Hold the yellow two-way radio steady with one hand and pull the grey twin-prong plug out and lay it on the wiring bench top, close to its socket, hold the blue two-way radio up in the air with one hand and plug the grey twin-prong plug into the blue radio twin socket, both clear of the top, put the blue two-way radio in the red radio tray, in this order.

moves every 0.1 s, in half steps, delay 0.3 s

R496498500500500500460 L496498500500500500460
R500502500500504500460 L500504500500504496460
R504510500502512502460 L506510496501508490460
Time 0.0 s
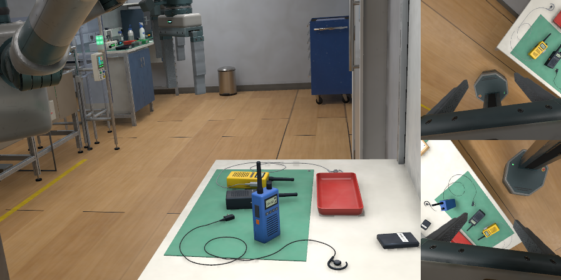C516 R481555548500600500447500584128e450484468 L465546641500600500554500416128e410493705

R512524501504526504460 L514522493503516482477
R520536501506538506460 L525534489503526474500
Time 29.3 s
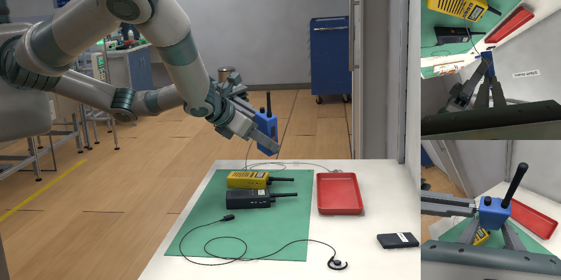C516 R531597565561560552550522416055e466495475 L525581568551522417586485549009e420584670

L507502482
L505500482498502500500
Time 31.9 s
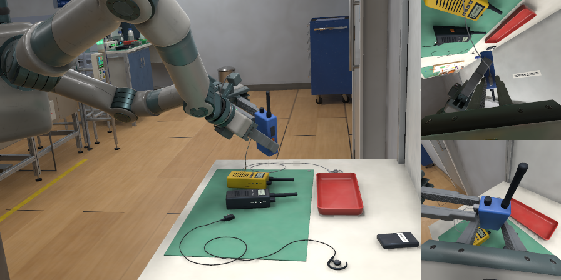C516 R530597565561560553551522417055e466494476 L525581568551522417586485549024e420585670

R595524441482514505500 L452478574
R616528430478518505500 L458480564
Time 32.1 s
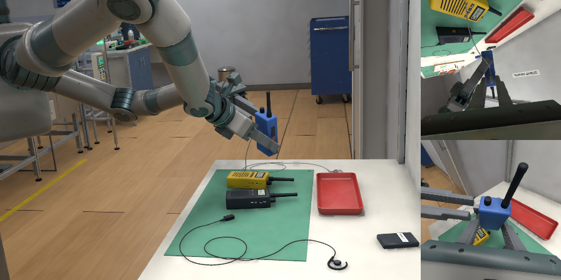C516 R532597564561560552550521416055e467494477 L522580572551522417586485549024e418585676

R626530423476520505500 L467484550
R630530421474520503500 L476490531
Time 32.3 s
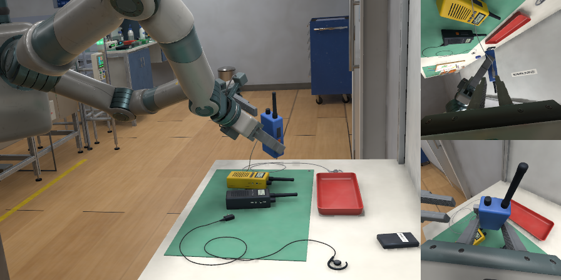C516 R538599561562563547547518414055e469492481 L519578578551522417586485549024e415586682

R626532425474520503500
R606542438478516503500
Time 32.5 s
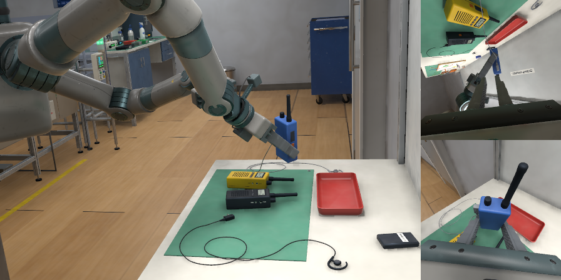C516 R547601555563566541543514411055e473490486 L516577583552522417586485549024e413586686

R577552454484512501500
R544558470490508501500
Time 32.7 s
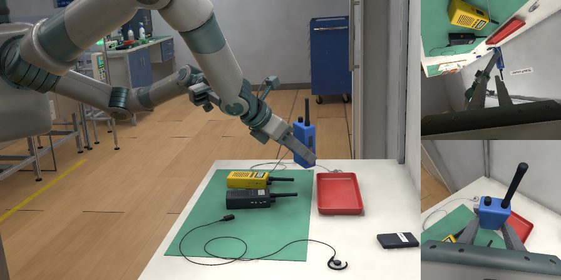C516 R558604549564570533538508408055e477489494 L514576585551522417586485549024e412587688

R519556485
R504538492 L496496500
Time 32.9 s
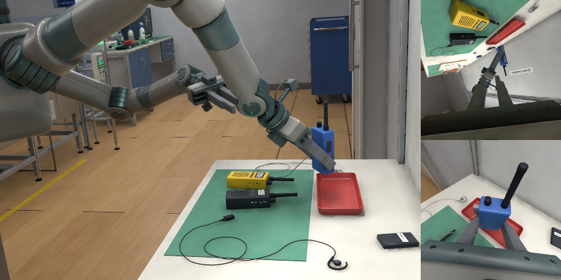C516 R567608544564572526534503406055e481491500 L514576586551522417586485549024e412587688

R498520498
hold
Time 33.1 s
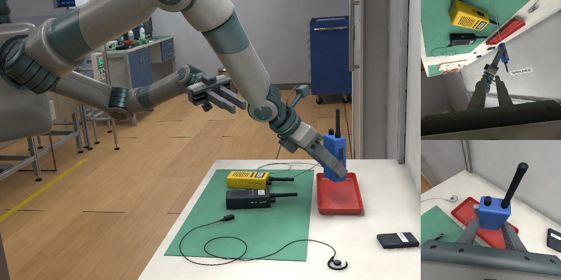C516 R570613542564573522532501405055e484494502 L514576586551522417586485549024e412587688

R496498500500500498500
hold
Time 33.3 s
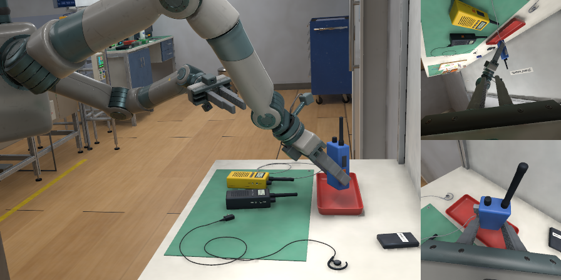C516 R571616541564573522532500405055e485496502 L514576586551522417586485549024e412587688

hold
hold
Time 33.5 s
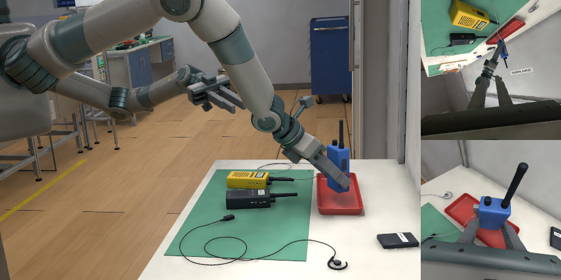C516 R571617541564573522532500405055e485497502 L514576586551522417586485549024e412587688

hold
hold
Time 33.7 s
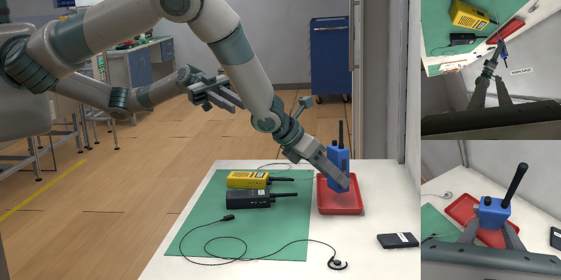C516 R571617541565573522532500405055e485497502 L514576586551522417586485549024e412587688

R498494502
hold
hold
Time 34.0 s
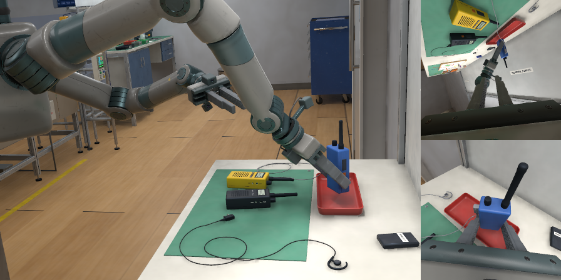C516 R571617541565573522532500405055e485497502 L514576586551522417586485549024e412587688

R496506502
R496520502
R496528502
R496528502
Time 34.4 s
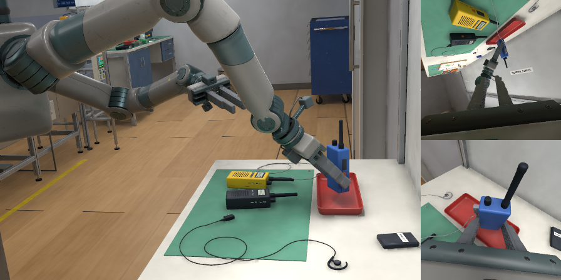C516 R571617541565573522532500405055e485497502 L514576586551522417586485549024e412587688

R496522500
R496516500
